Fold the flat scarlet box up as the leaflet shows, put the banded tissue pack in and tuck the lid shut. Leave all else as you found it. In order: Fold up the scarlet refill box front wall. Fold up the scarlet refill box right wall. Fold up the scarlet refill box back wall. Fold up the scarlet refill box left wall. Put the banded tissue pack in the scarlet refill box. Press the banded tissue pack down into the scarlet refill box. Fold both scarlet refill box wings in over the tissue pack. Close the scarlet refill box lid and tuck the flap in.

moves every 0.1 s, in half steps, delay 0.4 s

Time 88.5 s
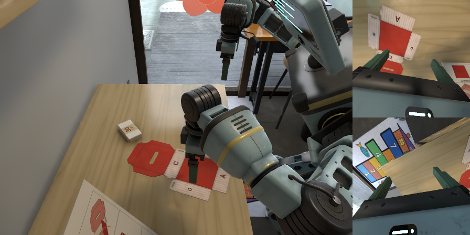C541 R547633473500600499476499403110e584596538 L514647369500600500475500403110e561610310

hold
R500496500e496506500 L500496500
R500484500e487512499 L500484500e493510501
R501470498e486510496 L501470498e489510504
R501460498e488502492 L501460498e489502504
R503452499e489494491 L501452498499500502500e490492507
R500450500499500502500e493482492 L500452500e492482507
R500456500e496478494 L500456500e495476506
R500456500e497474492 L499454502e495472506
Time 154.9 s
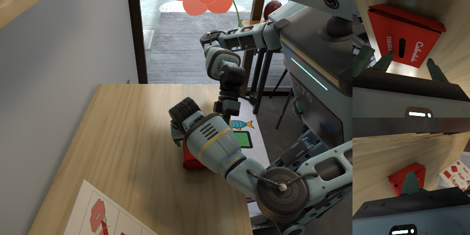C541 R539661410484577438516440422000e540625521 L514666409511592538401513497088e555622326

hold
R485490518502500496540 L499470493
R470478537501500494540 L501438483
R457468555501500492540 L511414461e502456461
R452462568501500492540 L527412440501500498512e514456440
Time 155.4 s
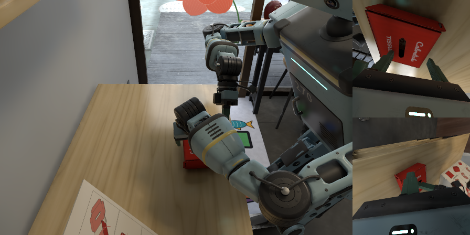C541 R540658416492578438510439422000e542621526 L514666409508592538401510497088e555622325

R446458572501500492540 L537418418e530464424
R447458568500500491540 L546434409e541474418
R454466558500500491531 L542452416
R464474545501500492500 L535468432
R480484526 L519484463
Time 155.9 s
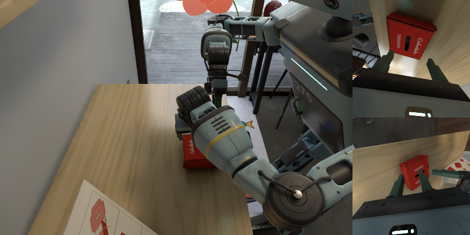C541 R530650429497579438506439421052e550610538 L518648399508592538401510497098e558613313

L508496488
hold
R500502500
hold
hold
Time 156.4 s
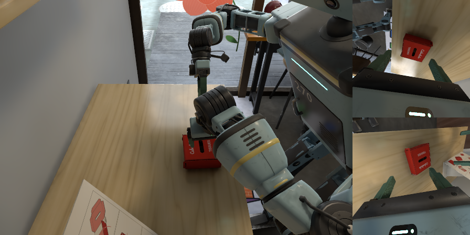C541 R522642441501579438502438421091e555606543 L526639382509592538401510497100e565610301

hold
L500498500
hold
hold
hold
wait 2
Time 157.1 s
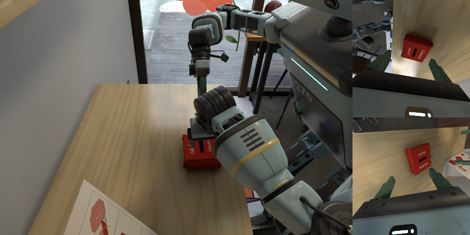C541 R522643441501579438502438421091e555606543 L526639382509592538401511497100e565610301

hold
hold
hold
hold
hold
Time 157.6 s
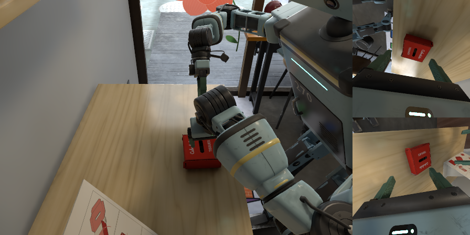C541 R522643441501579438502438421091e555606543 L526638382509592538401511497100e565610301

hold
hold
hold
hold
hold
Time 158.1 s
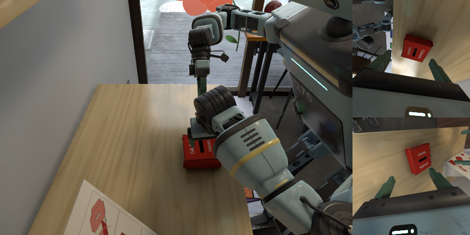C541 R522643441501579438502438421091e555606543 L526638382509592538401511497100e565610301

done
